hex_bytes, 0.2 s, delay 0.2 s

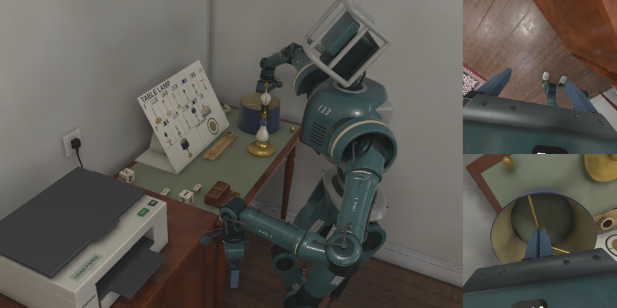R 206 1034 2110, 1 100 1, -59 1 -81, 3. L 37 1005 974, 0 100 -1, -13 1 99, 110. Base. Camera 1885, 2 54 84, 100 -4 0

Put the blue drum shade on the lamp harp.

7F980F6F57FF8007AAFFC800800800800800800000800800800
